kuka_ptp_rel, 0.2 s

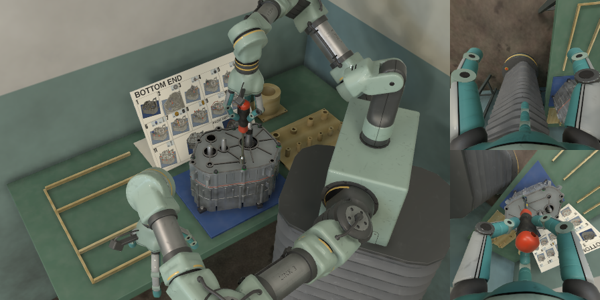R joints 127 26 -92 112 -90 111 -110, 365 -74 399, 0 0 -100, 93 -36 0, 25, tips 0 -18 146, 19 10 146, -19 11 146. L joints 117 67 -97 111 -120 128 -11, 409 369 312, 0 0 -100, 98 -19 0, 142, tips 0 82 146, 71 -41 147, -71 -41 147. Torso joints 351. Base. Camera 53 927 1295, 24 -67 -70, -94 -35 0

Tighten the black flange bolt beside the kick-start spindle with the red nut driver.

R: PTP_REL {A1 -0.72, A2 0.31, A3 0.15, A4 1.34, A5 -0.44, A6 -0.93, A7 -3.78}
R: GRIP(10.6)
